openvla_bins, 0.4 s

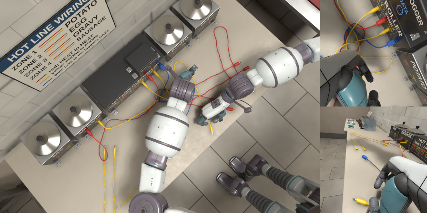R 241 80 1214, 5 55 83, -97 21 -8, 12, tips 24 35 133, 26 81 135, 9 54 93. L 146 -166 1169, 55 -62 56, 38 -40 -83, 12, tips 24 -36 133, 26 -81 135, 8 -55 93. Base. Camera 1260, -2 -17 -98

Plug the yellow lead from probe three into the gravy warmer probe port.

128 128 128 128 128 128 26 128 128 128 128 128 128 128 128 128 128 128 128 128 128 128 25 128 128 128 128 128 128 128 128 128 126 113 128
